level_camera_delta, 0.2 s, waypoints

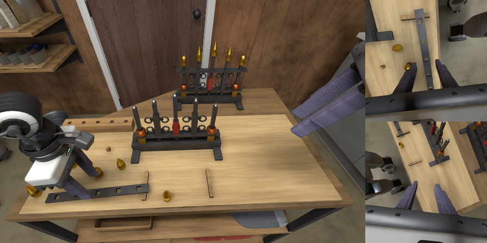R 238 241 237, -30 94 16, 46 0 89, 47. L -253 446 197, 5 100 0, 9 0 -100, 52. Base. Head -3 46. Camera 534, 0 72 70, 100 0 0

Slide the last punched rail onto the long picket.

R500501500500501499500 L502548500500500500500 B500500500 E501500
